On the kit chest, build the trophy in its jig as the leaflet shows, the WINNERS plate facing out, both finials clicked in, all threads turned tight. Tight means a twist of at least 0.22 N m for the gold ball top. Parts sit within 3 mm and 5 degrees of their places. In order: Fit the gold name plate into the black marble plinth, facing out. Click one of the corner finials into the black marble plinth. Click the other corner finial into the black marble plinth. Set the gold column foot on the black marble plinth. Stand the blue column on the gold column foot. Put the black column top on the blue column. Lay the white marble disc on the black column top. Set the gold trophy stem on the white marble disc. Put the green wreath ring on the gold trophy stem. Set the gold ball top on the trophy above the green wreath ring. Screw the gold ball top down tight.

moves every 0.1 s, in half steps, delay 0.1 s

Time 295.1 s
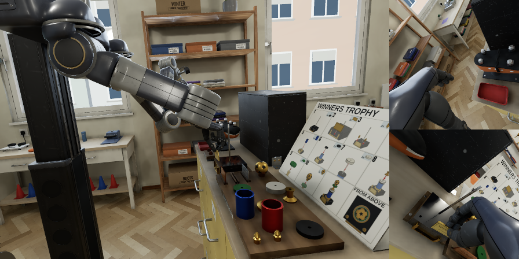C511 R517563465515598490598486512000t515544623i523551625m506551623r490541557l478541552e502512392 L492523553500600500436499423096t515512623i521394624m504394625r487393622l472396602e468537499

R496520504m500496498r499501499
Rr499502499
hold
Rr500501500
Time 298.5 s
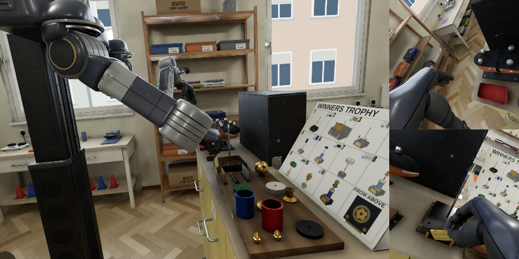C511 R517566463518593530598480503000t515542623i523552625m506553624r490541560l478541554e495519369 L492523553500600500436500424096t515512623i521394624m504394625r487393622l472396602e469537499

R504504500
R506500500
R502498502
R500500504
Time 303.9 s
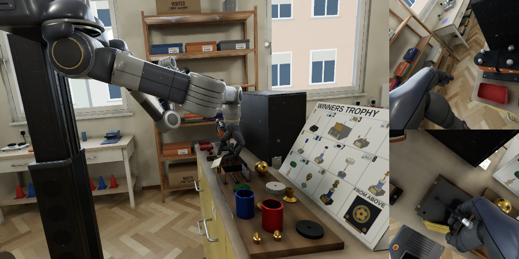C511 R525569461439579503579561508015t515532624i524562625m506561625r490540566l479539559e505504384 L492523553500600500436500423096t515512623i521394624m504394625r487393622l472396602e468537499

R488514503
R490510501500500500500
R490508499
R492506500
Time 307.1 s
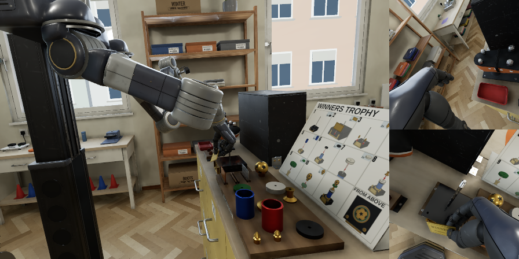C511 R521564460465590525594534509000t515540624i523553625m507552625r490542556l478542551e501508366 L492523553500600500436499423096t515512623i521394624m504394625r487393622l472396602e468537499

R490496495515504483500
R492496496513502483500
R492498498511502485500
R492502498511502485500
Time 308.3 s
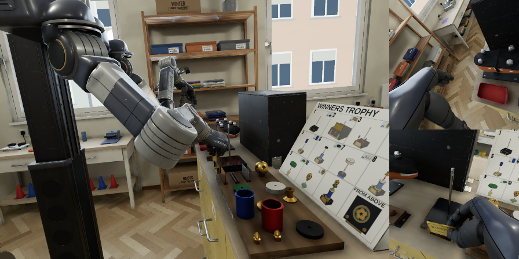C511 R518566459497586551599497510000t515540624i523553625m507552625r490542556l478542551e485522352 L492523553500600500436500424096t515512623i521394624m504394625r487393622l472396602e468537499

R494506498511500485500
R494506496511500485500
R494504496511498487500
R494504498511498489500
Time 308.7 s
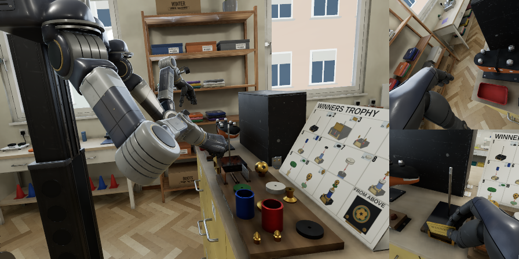C511 R518567459506581558598486510000t515540624i523553625m507552625r490542556l478542551e476528348 L492522553500600500436500424096t515512623i521394624m504394625r487393622l472396602e469537499

R496504498509500491500
R496502498504500494500
hold
hold
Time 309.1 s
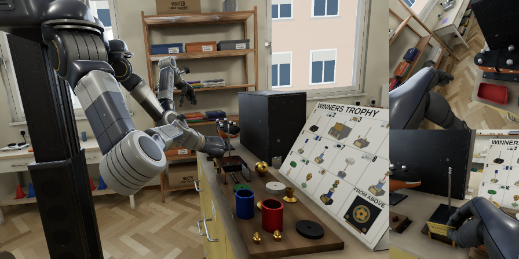C511 R518567459509579561598481510000t515540624i523553625m507552625r490542556l478542551e471530347 L492522553500600500436500423096t515512623i521394624m504394625r487393622l472396602e469537499

hold
R500506502500498500500
R502514502
R504514502
R504510500
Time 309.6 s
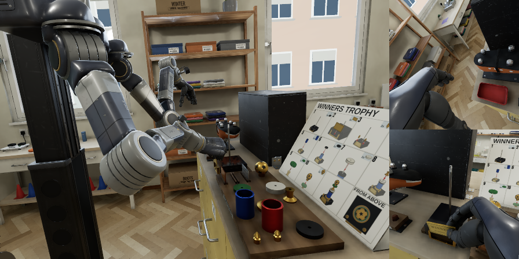C511 R518570459509579561598481511000t515540624i523553625m507552625r490542556l478542551e471531348 L492523553500600500436500424096t515512623i521394624m504394625r487393622l472396602e468537499

R504504500
R506502500
R502500502
R500498504502500498500
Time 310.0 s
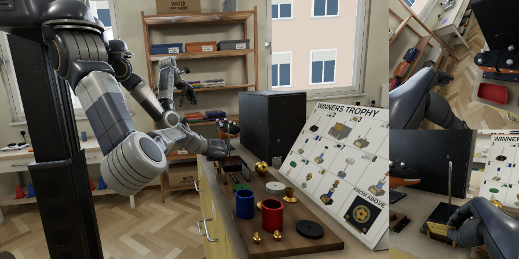C511 R520571460509579561598481511000t515540624i523554625m507552625r490542556l478542551e471531349 L492522553500600500436500423096t515512623i521394624m504394625r487393622l472396602e468537499

R498500506e502500504
R500502506504498500500e502500504
R500506502510498501500e488506497
R500510496514498501500
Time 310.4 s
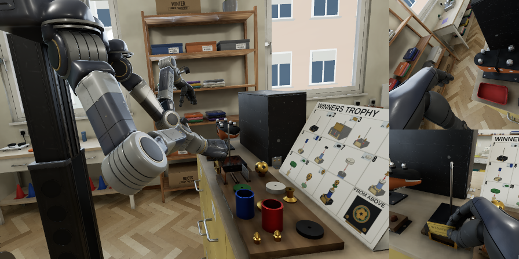C511 R520571461508577563597480511000t515540624i524554625m507552625r490542556l478542551e470532349 L492523553500600500436500423096t515512623i521394624m504394625r487393622l472396602e468537499

R500510494512498503500
R500508496510500505500
R498506498506502504500
R498502498502502504500
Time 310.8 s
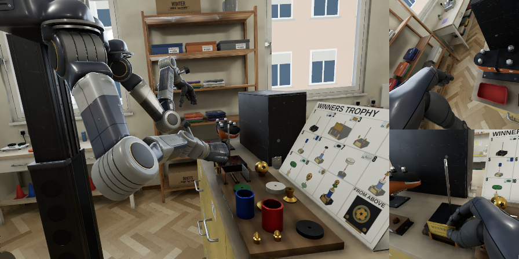C511 R520573460506571570598482510000t515540624i523554625m507552625r490542556l478542551e466533348 L492522553500600500436500424096t515512623i521394624m504394625r487393622l472396602e468537499

hold
R498500500
hold
hold
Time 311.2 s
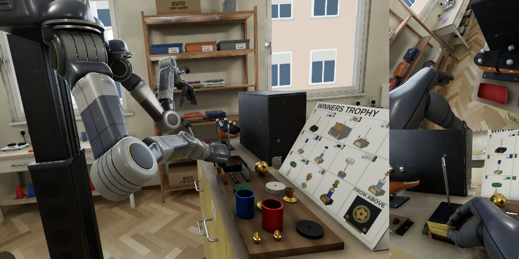C511 R520573460505571570598483509000t515540624i523554625m507552625r490542556l478542551e467533348 L492522553500600500436500424096t515512623i521394624m504394625r487393622l472396602e468537499

hold
hold
R498500502
hold
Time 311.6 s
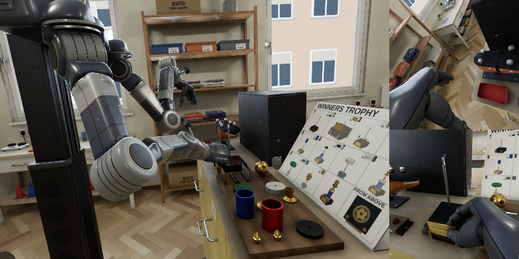C511 R520573460506571570598483509000t515540624i523554625m507552625r490542556l478542551e467533348 L492522553500600500436500423096t515512623i521394624m504394625r487393622l472396602e468537499

hold
R498500502502500500500t500514495i499494497m499494497
R498500500t500505498i500498499m500498499
Rt500499500i500501500m500501500
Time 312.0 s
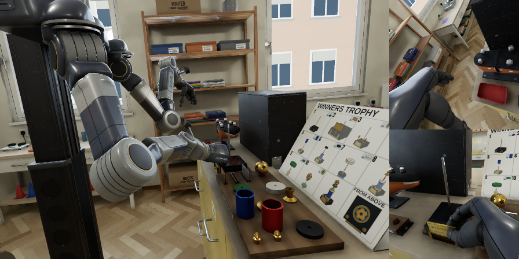C511 R520573460505571570598483509000t515540624i524554625m506552625r490542556l478542551e466533348 L492522553500600500436500424096t515512623i521394624m504394625r487393622l472396602e468537499

Rt500498500i500502500m500502500
Rt500497500i500503500m500503500
Rt500496500i500504500m500504500
Rt500494500i500505500m500509500r500500503l500498504
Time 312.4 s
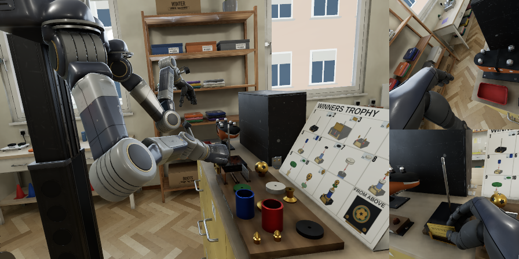C511 R520573460505571570598483509005t515536624i524557625m507555625r490542556l478542551e466533348 L492523553500600500436500423096t515512623i521394624m504394625r487393622l472396602e468537499

Rt500496500r500499504l500499503
Rm500505500r500498507l501498506
Rm500501500r500500504
Rr500500504l500500503
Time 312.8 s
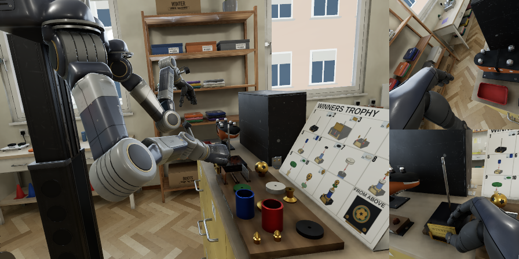C511 R520573460505571570598483509014t515532624i524561625m507562625r490541562l479540556e466533348 L492522553500600500436500423096t515512623i521394624m504394625r487393622l472396602e468537499

Rr500500502l500500502
R498498500498500500500t500498500i500502500m500501500r500500502l500500502
R498498502492500502500r500500502
R498496506484502501500r500499501
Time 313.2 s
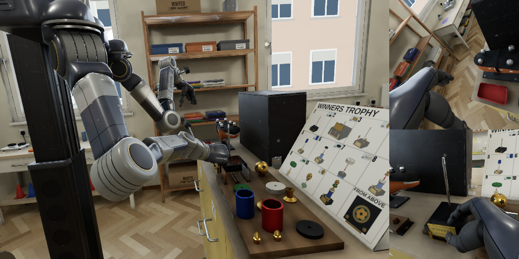C511 R520573460505573568598484509016t515531624i524562625m507563625r490541565l478540559e468532348 L492522553500600500436500423096t515512623i521394624m504394625r487393622l472396602e468537499

R497494510476504501500r500499501
R497494512470504500500
R497494514466504500500
R495492514466504500500e559480554
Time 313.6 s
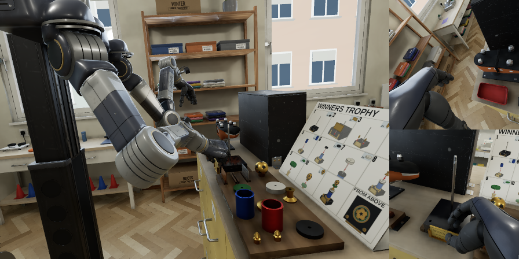C511 R520573462507586551599487510017t515531624i524563625m507563625r490540566l478540559e480529355 L492522553500600500436500423096t515512623i521394624m504394625r487393622l472396602e468537499

R495494514466504500500e556480560
R497496514466504502500e548482565
R497496512466504502500e542482569
R497496512466504500500e538480570
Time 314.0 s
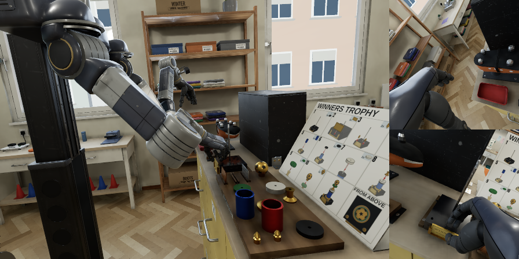C511 R519572464507596526599490510017t515531624i524563625m507563625r490540566l478540559e491525369 L492522553500600500436500423096t515512623i521394624m504394625r487393622l472396602e468537499

R495498514466502500500e534480572
R497498514466502500500e528478572
R497498512466502500500e522478571
R497498510472502500500e514482561
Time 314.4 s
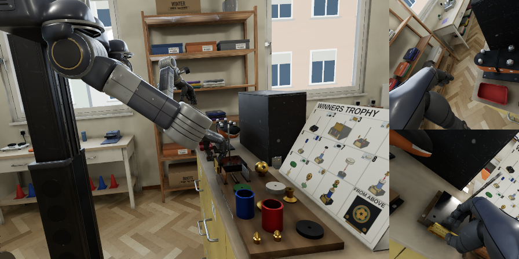C511 R519572467507600500599493510017t515531624i524563625m507563625r490540566l478540559e497520385 L492523553500600500436500423096t515512623i521394624m504394625r487393622l472396602e468537499

R498500506480502501500e507486543
R498498502490500499500
R498498500496500500500
R498500498
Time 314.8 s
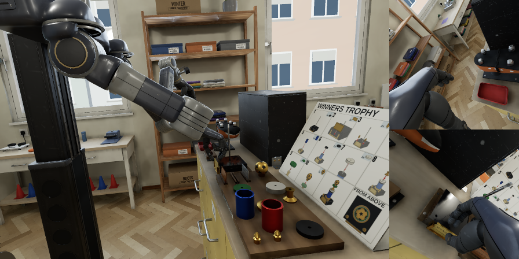C511 R519572467506599490599495510017t515531624i524563625m507563625r490540566l478540559e498518391 L492523553500600499436499423096t515512623i521394624m504394625r487393622l472396602e468537499

hold
hold
R498482494
R499468484
R503472454502498500500
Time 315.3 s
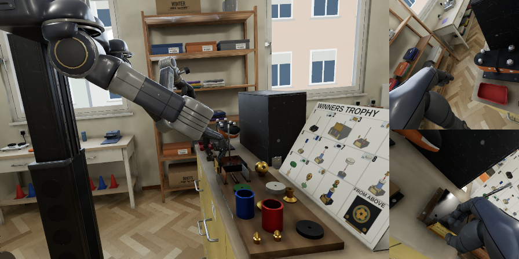C511 R519570467506599490599495510017t515531624i524563625m507563625r490540566l478540559e498517390 L492523553500600499436499423096t515512623i521394624m504394625r487393622l472396602e468537499

R504482430504496500500e501498422
R504492432504496500500e497498426
R503498450e493500445
R499500476
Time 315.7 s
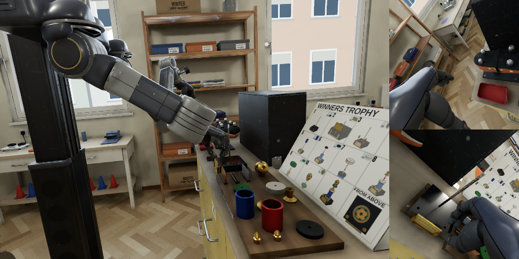C511 R520567454506600493599495512017t515531624i524563625m507563625r490540566l478540559e498518375 L492522553500600500436500424096t515512623i521394624m504394625r487393622l472396602e468537499

R498500494
hold
R498498500
hold
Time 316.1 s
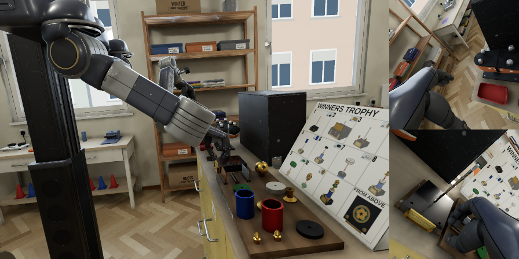C511 R520567452506600492599495512017t515531624i524563625m507563625r490540566l478540559e497518374 L492523553500600499436499423096t515512623i521394624m504394625r487393622l472396602e468537499

hold
R500498498
R500498498
hold
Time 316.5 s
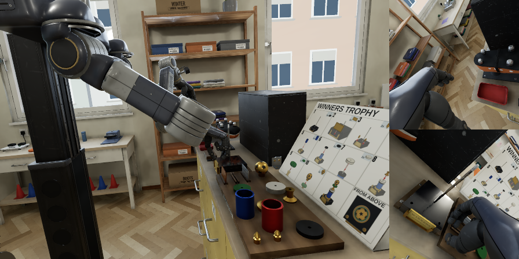C511 R520567452506600492599495512017t515531624i524563625m507563625r490540566l478540559e497517374 L492523553500600500436500424096t515512623i521394624m504394625r487393622l472396602e468537499

R498498498
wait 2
Rt500499501i500502501m500499500
Rt499490502i499513503m499492494
Rt499475502i496528502m498482477
Rt500464500i493536499m499482461
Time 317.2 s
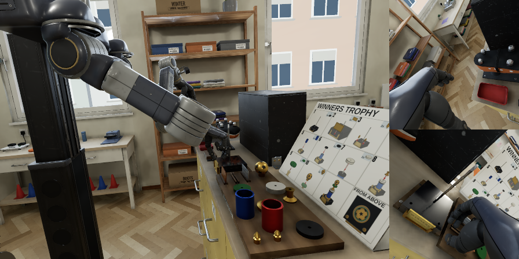C511 R520566452506600492599495512024t515526625i524570627m506558622r490540566l478540559e497517374 L492523553500600500436500423096t515512623i521394624m504394625r487393622l472396602e468537499

Rt501467497i494530496m500489461
Ri498517496m501498473
Rt500490498i497506498m501499489
Rm501500495
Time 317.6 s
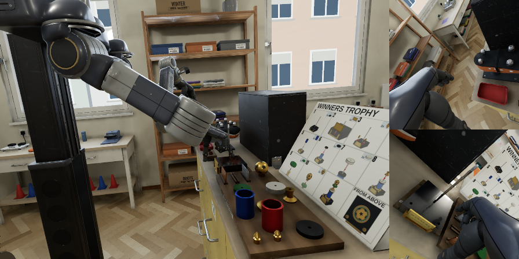C511 R520566452506600492599495512068t515490624i518603625m506543578r490540566l478540559e497517374 L492523553500600500436500423096t515512623i521394624m504394625r487393622l472396602e468537499

Rm500500497
Rm500501498e492510498
Re474536496
Re458556499
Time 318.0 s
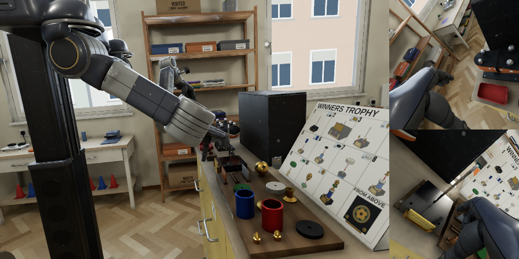C511 R521566452506600493599495513071t515488623i515605624m506543574r490540566l478540559e495521374 L492523553500600500436499423096t515512623i521394624m504394625r487393622l472396602e468537499

Re450560503
Re447556507
Re447552511
Re445550515
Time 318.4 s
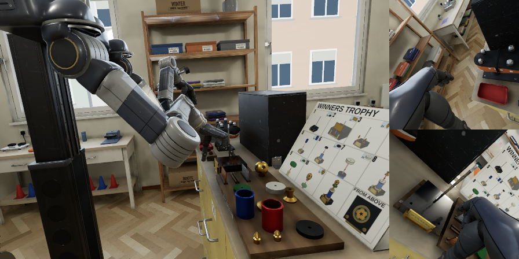C511 R520566452506600493599495512071t515488623i515605624m506543575r490540566l478540559e483533376 L492522553500600500436500423096t515512623i521394624m504394625r487393622l472396602e468537499

Re445544519
Re447538519
Re447534521
Re448530523
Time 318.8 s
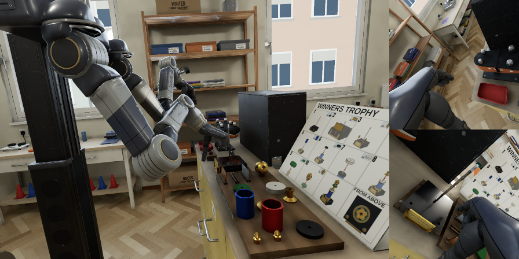C511 R520566452506600492599495512071t515488623i515605624m506543575r490540566l478540559e471542380 L492523553500600500436499423096t515512623i521394624m504394625r487393622l472396602e468537499

Re452526523
R498498494t500511501i499494501e459520518
R499496480502498498500t500517501i499488501e464516500
R502494460i500488501
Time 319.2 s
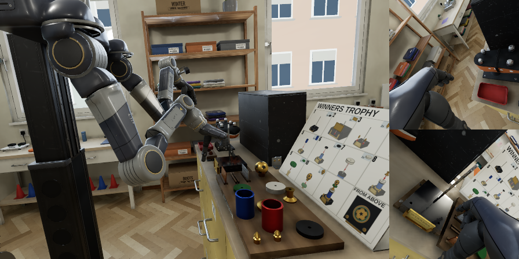C511 R520566451506600493599495513064t515493624i515600625m506543575r490540566l478540559e462547383 L492523553500600500436499423096t515512623i521394624m504394625r487393622l472396602e468537499

R506492432504496500500t500513500i500492499
R507490412504494500500t500514500i500492499
R506490400504494500500t500515500i500489500
R506488396504496500500t500513500i500487500
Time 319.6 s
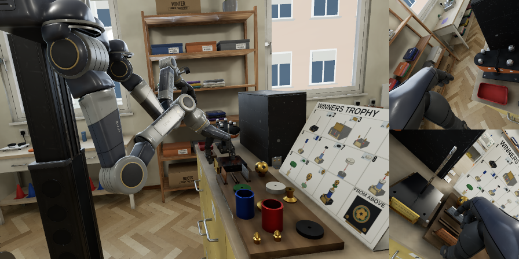C511 R522565436506600496599494516039t515512624i515587625m506543575r490540566l478540559e445551380 L492523553500600500436499424096t515512623i521394624m504394625r487393622l472396602e468537499

R508488396504496500500t500510500i500488500
R508488396504494500500t500507500i500488500
R508488396504494500500t500499500i500497500
R508488396504494500500i500499500
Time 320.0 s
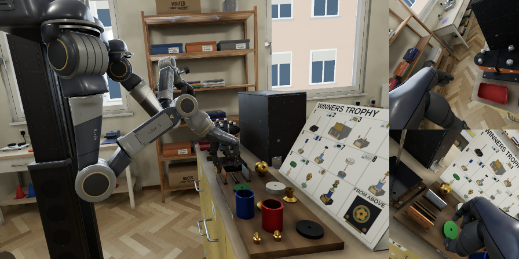C511 R524562413506600500598494519020t515524624i515573625m506543574r490540566l478540559e432552384 L492522553500600500436500423096t515512623i521394624m504394625r487393622l472396602e468537499

R508490396504494500500t500499500i500498500
R508488396502494502500t501509498i501489498m500500498r500500499l501500499
R508488396502494502500t500504500i500495500m500501500r500500501l500499501
R508488396504494500500t500505499i500495499m500500499r499500500l500499500
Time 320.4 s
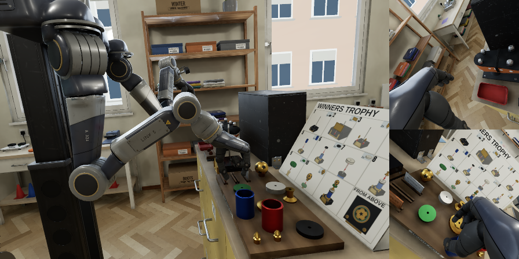C511 R526560390505600503597494524015t515525624i515567625m506543573r490540565l479540559e436552383 L492523553500600500436499424096t515512623i521394624m504394625r487393622l472396602e468537499

R508490396504494500500t500497501i500503501m500500501r500500501l500500501
R508490396504494502500t500502500i500497500
R508498398504494502500t500498501i500502501e533490446
R508514406504496500500t500500501e521490453
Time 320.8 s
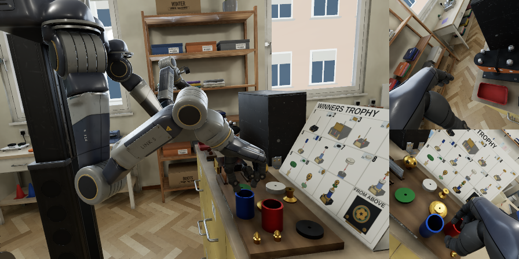C511 R529558367504600507596494528014t515526624i516567625m506543574r490540566l479539560e443550373 L492522553500600500436499424096t515512623i521394624m504394625r487393622l472396602e468537499

R504542428502498500500
R503560456502498500500
R499552482500498500500
R498534496
